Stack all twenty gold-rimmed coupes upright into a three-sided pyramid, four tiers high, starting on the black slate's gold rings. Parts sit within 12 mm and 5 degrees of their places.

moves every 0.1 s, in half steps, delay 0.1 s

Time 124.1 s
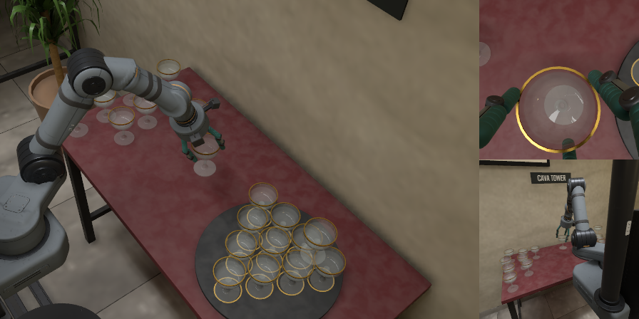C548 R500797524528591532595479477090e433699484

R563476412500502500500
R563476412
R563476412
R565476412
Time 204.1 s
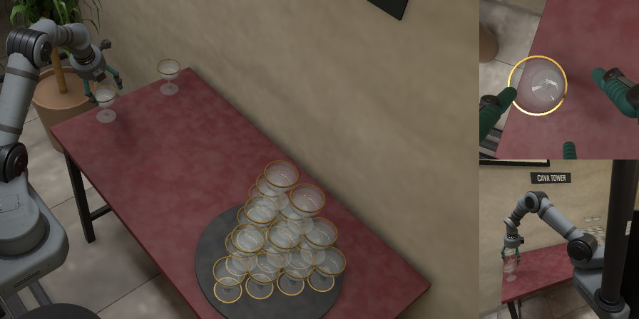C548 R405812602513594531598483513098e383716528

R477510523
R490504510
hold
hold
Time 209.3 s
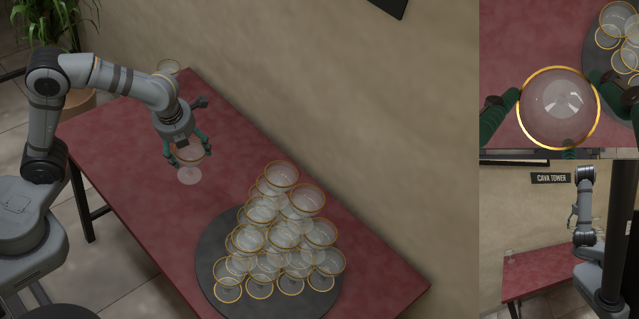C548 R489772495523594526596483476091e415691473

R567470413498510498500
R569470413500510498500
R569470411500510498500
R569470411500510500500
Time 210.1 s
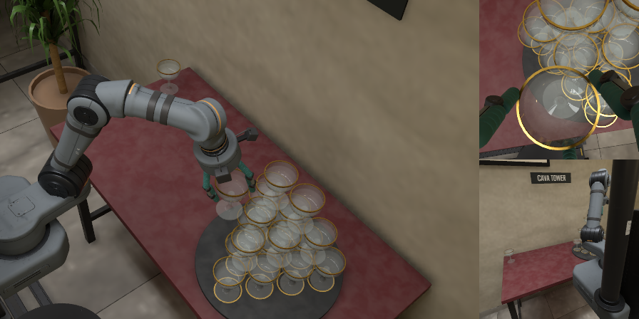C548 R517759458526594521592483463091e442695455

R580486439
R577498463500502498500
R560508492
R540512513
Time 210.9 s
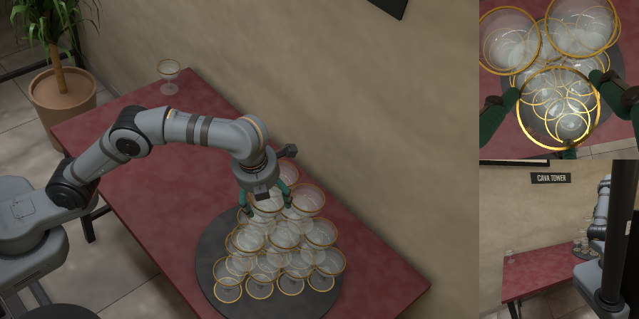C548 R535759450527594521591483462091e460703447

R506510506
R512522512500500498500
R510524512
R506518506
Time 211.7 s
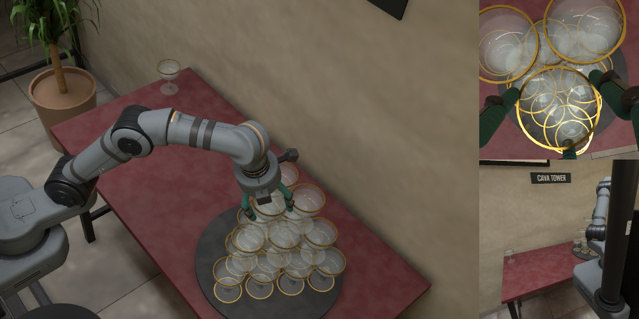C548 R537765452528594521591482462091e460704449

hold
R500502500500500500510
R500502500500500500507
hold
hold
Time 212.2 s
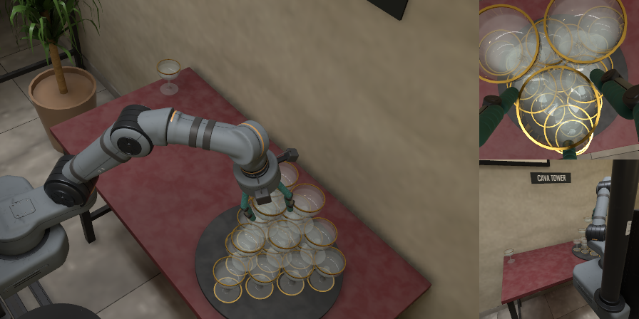C548 R537765452528594521591482462098e460704449

R500496498
R494478494
R488458490
R483442487
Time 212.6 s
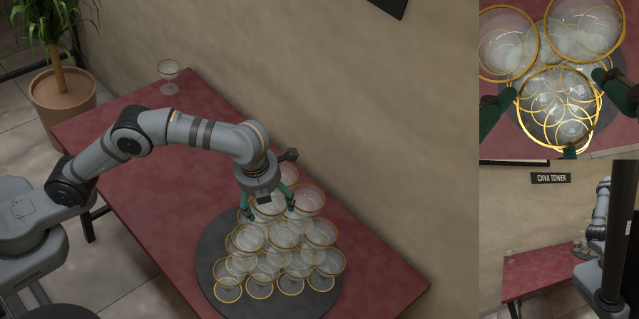C548 R537762451528594521591482462099e459703448

R481436485
R485446487
R490464492
R496484496
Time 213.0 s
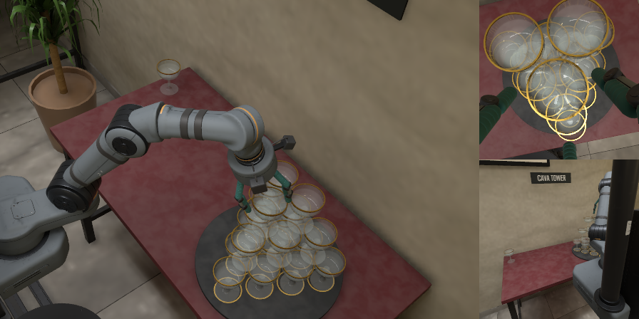C548 R533751449528594521590481462099e458701445

hold
R500500500
hold
B500501500
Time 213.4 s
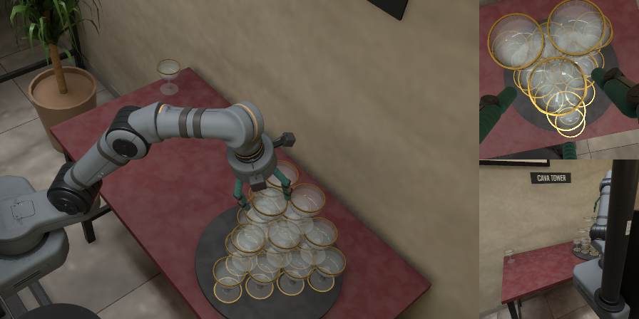C548 R533749448528594521591482462099e459701444

B500510500
B501525500
B501540500
B501548500
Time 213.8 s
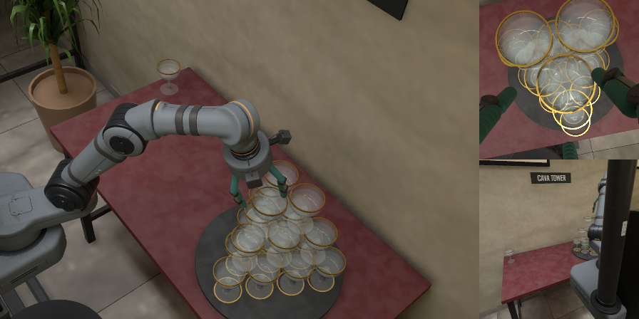C548 R527749455527594522591483462099e453701451

B501546501
B501536501
B500520500
hold
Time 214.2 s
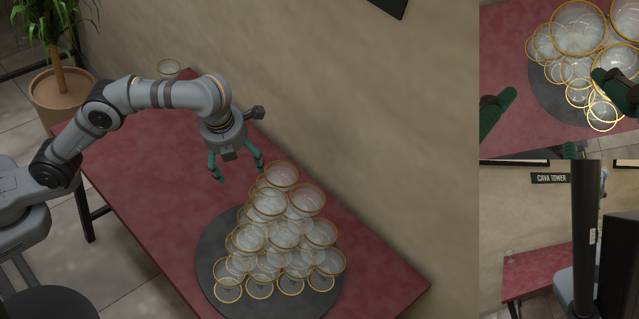C548 R517748468528594521591482462099e444701463

hold
hold
hold
hold
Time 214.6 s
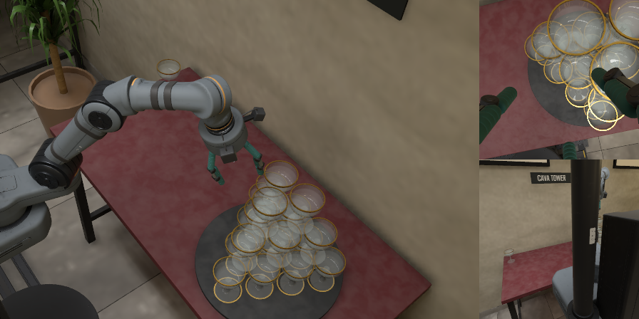C548 R517749467527594521591482462099e443701463

hold
hold
hold
hold
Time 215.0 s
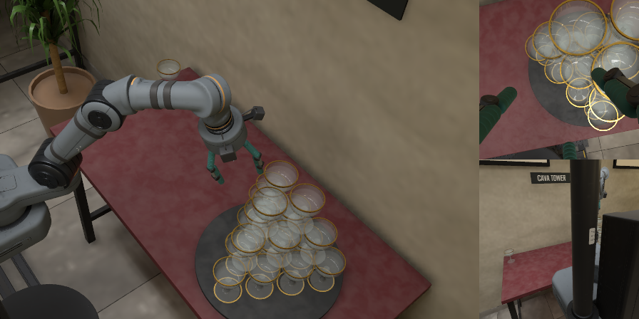C548 R517749468528594521591482462099e443701463

R491508520
R484518545
R475526571
R469532585
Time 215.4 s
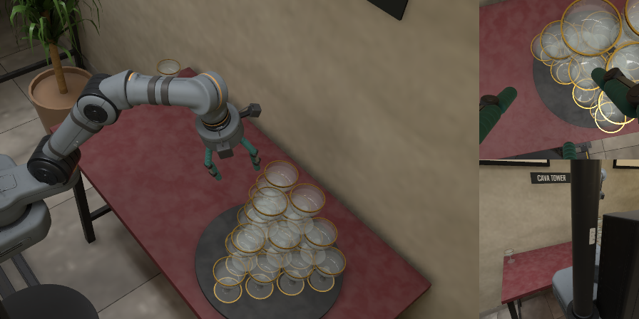C548 R515751474528594522591482462099e440700467

R465536591500496498500
R463536593502494496500
R464536597504492496500
R464536599506490494500
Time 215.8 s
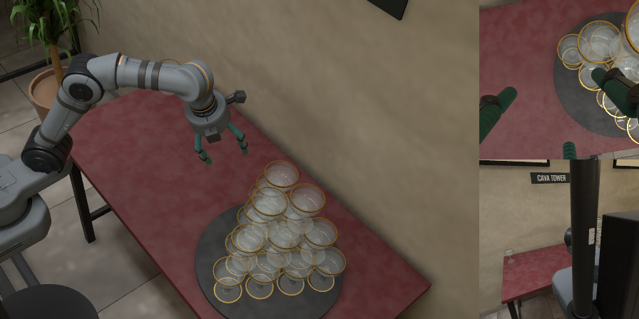C548 R507760497529593524592481465099e427697483

R464538597506488494500
R464538597506488494500
R464538597506488494500
R464538597506488496500
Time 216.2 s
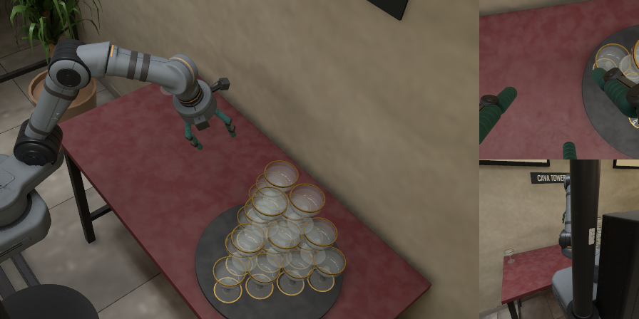C548 R499769518531590531593478472099e418696492

R464536597506488496500
R464538597506488494500
R464538599508488494500
R464536599508490494500
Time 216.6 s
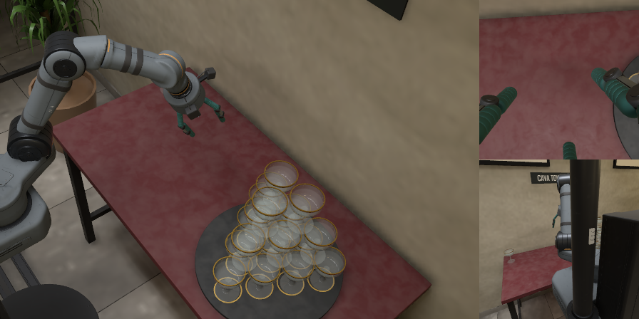C548 R493776537531588537594475478099e415696498

R464536597508490496500
R464538597508488496500
R464538597508488494500
R462538599508488494500
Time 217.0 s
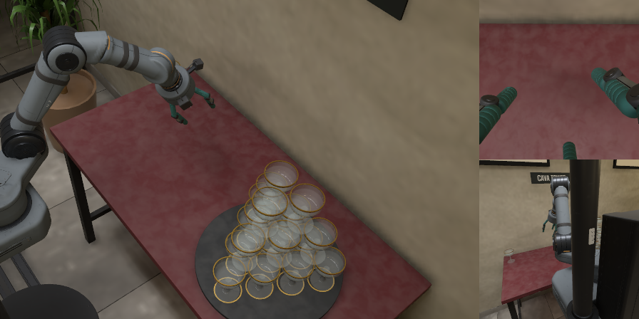C548 R485785561531584545595473485099e412699508

R462536599508488496500
R464536599508488496500
R466536599508488496500
R464538599510488496500
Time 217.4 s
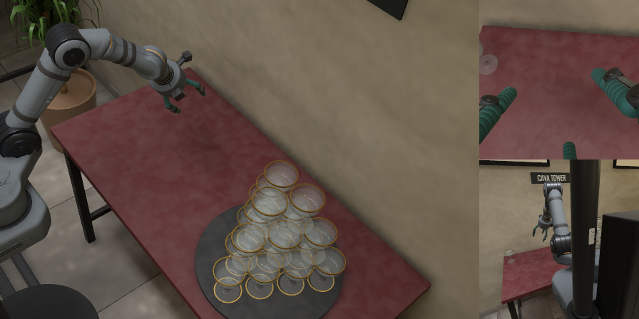C548 R478793579530581550595471491099e411703515

R464538599510488496500
R464536597510488494500
R466534599510488494500
R464536599510488496500
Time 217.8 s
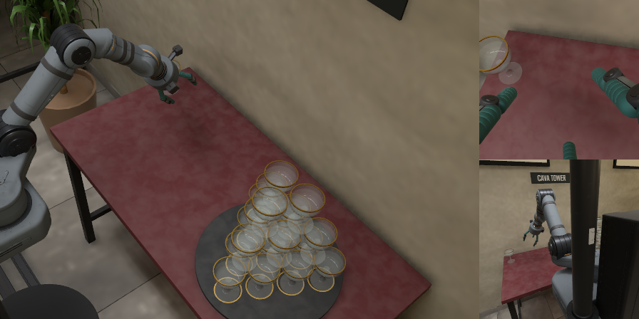C548 R469802603527576558595467499099e411713529

R464536601510488498500
R466536601510488496500
R464534601508490496500e486564553
R464534599508492498500
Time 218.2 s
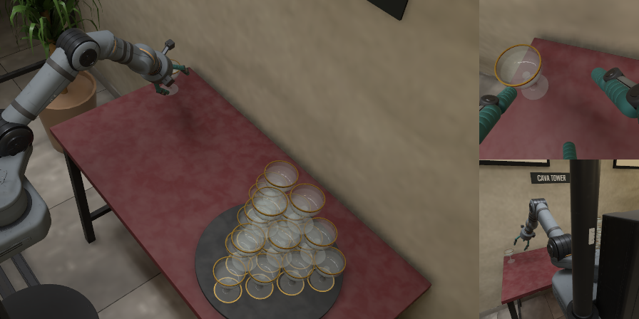C548 R463809622524573564594466504099e410722538

R467530591506494498500
R475528579
R482520561504498498500
R488512544
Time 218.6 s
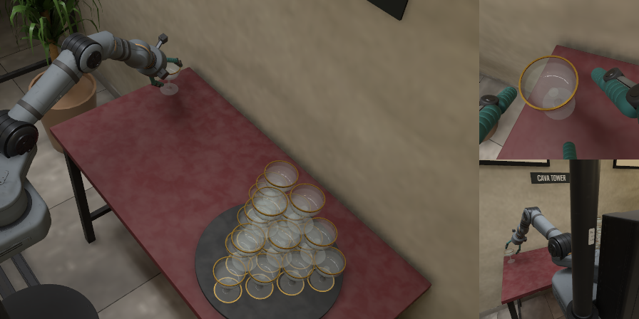C548 R456817640522572566593465507099e410733549

R493502524
R500498510
hold
hold
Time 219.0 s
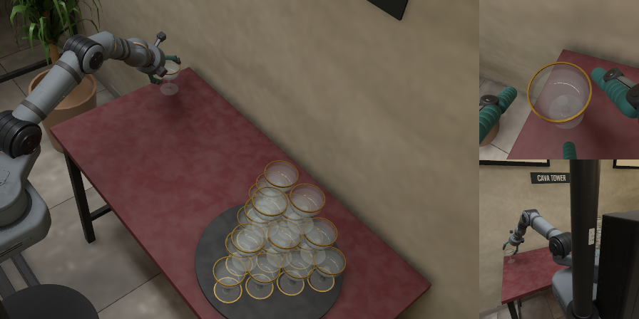C548 R455817644522571567593464506099e410737552

R507518520500500500504
R513534538
R518540541
R515530535
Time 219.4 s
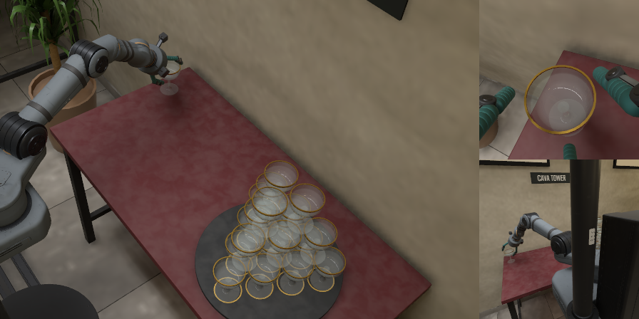C548 R457823650522571567593464507103e413746555

R507520528502500500500
R505514518
R506510510
hold
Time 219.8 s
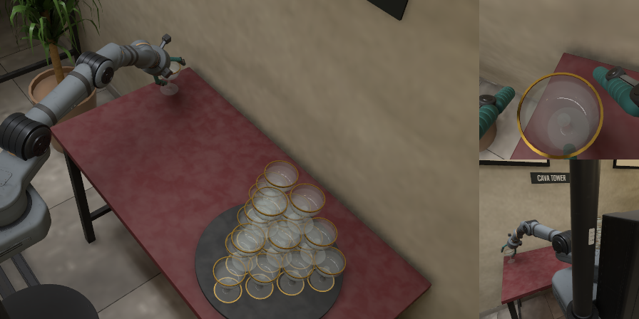C548 R459827654522571567593464506103e415755556

hold
hold
R500500500500500500471
hold
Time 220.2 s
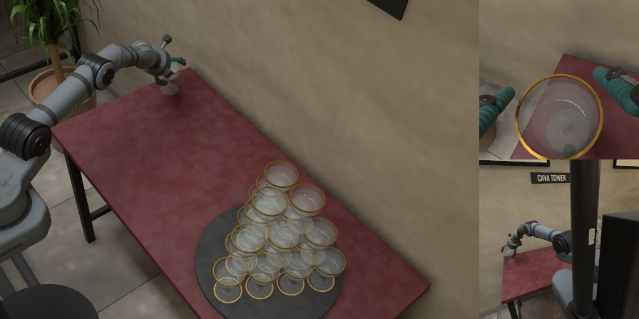C548 R459827654522571567593464506102e415755556

hold
hold
hold
hold
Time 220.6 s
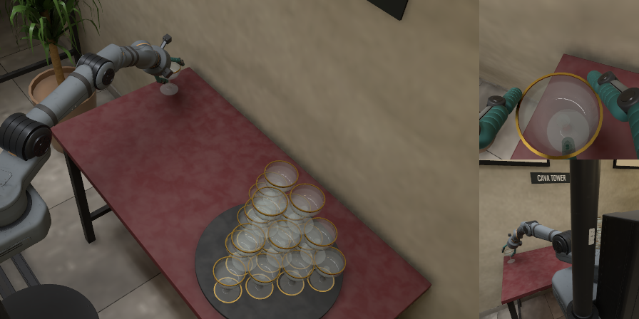C548 R459827654522571567593464506087e415755556

hold
hold
R500488498
R500464498
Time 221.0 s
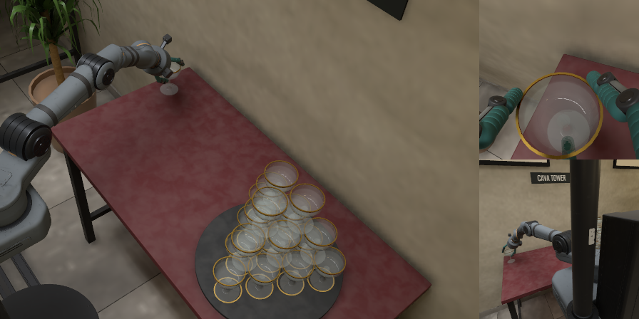C548 R459826654522571567593465506086e415754556

R506438488
R515424465
R526424441500502500500
R535432423500506500500
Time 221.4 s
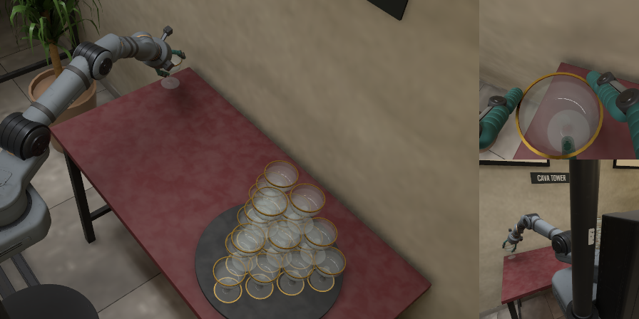C548 R461812647523570567593464505086e415738551

R539442413498508500500
R539448407498512502500
R541454404498514502500
R542456402498516500500
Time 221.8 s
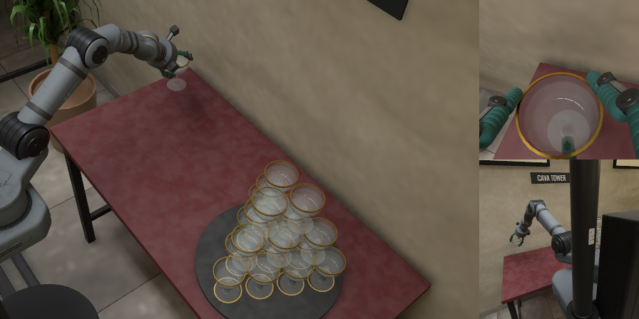C548 R470800628528570565593465497086e415721540

R542456402498518500500
R542456402498518500500
R542456402498518500500
R542456402500518500500
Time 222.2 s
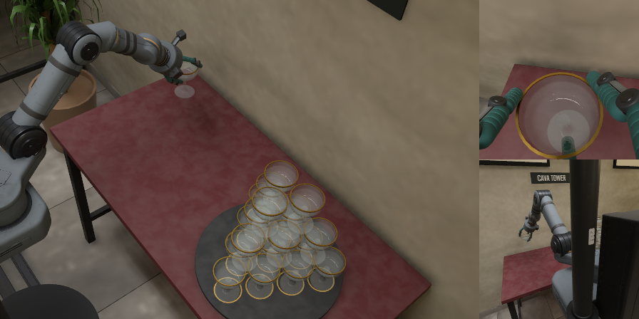C548 R478790607537570561592464486086e413709528

R542456402500518500500
R543456404498518502500
R545456404498518502500
R544456402500518500500
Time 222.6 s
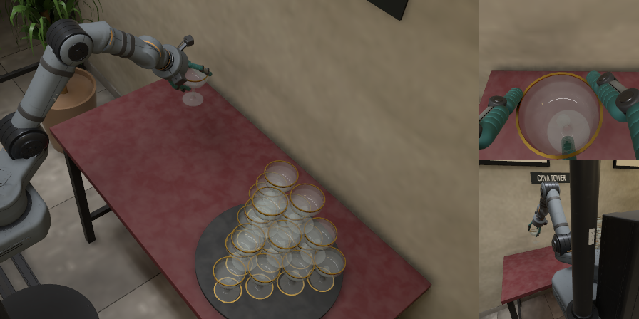C548 R486781590543571556590465475086e412703519

R544454402500518500500
R543454404498518500500
R544456402498518500500
R545454404500518500500
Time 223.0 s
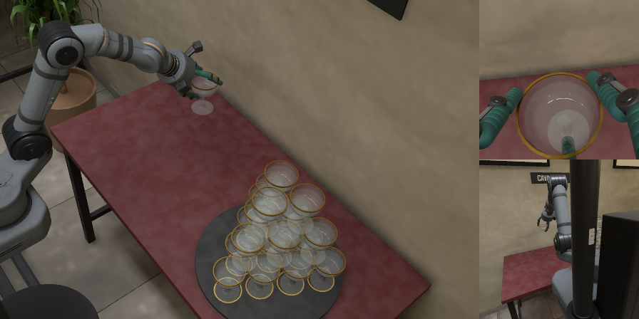C548 R494772569550571550586464464086e410697509

R544454402500518500500
R544454402500518500500
R545454404500518500500
R545452404500518500500
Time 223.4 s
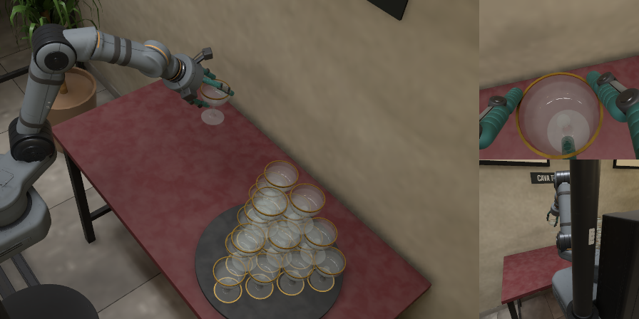C548 R504761546557571542580465451086e408693498

R543452404500518500500
R543452404500518498500
R543454406498518500500
R543454406498518500500
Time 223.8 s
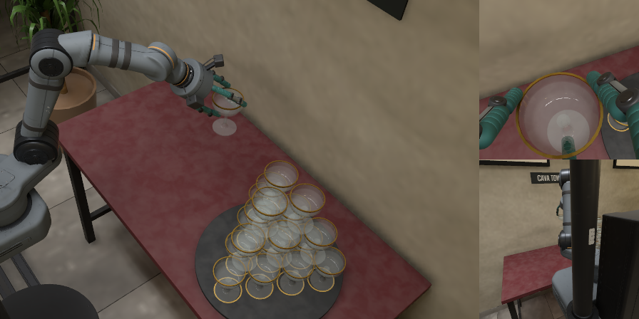C548 R512752528561571536574465443086e409692493

R543454404500518500500
R543454404500518498500
R543454404500518498500
R541454406500518498500
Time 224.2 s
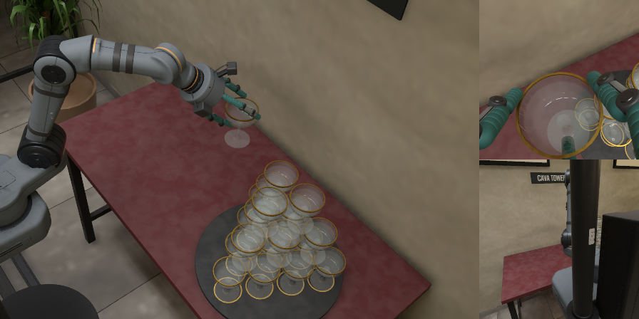C548 R521742507565571527566465434086e413692487

R541454406500518498500
R541454406500518500500
R543454406500516500500
R545454406500516498500
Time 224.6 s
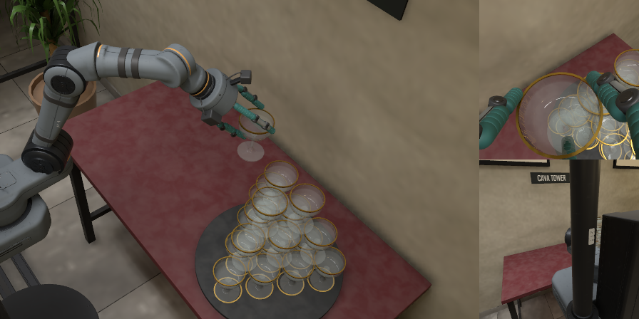C548 R530731484568571517556465425086e424694478

R547460406500514498500
R553468408500512498500
R559490422502508498500
R564516446502504498500
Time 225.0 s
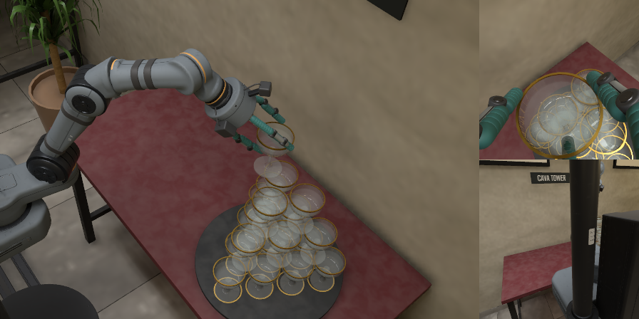C548 R541725465569572511549465420086e438698467

R557530472
R542532494
R522522505
R508508504
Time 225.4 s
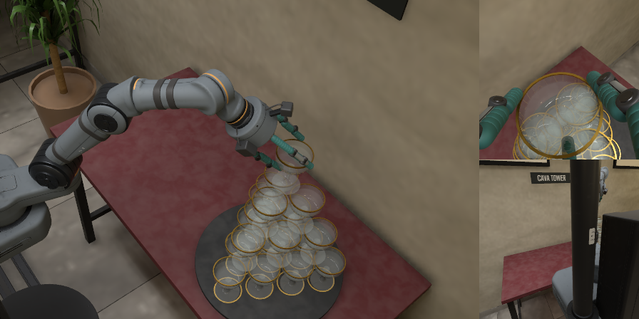C548 R550732461570571511548465420086e446703464

R500500502500502498500
hold
hold
hold
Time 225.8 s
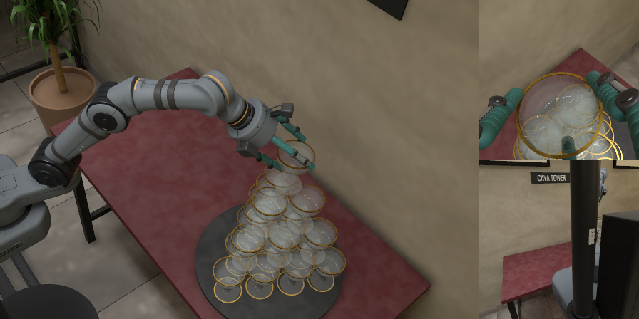C548 R550732461570570510547465419086e445703464

R498512500
R496524502500500498500
R496526502500500496500
R496522502
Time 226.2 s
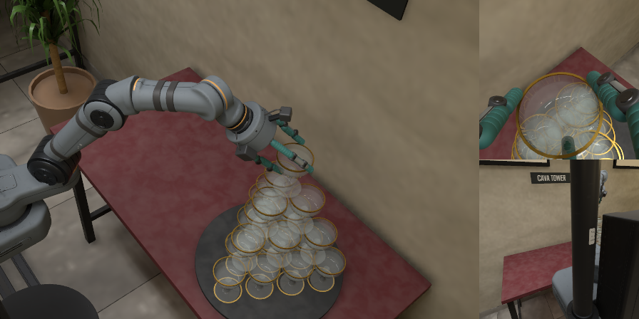C548 R550736462571569510547464419086e443702466

R496516500
R500512500
hold
R500504500
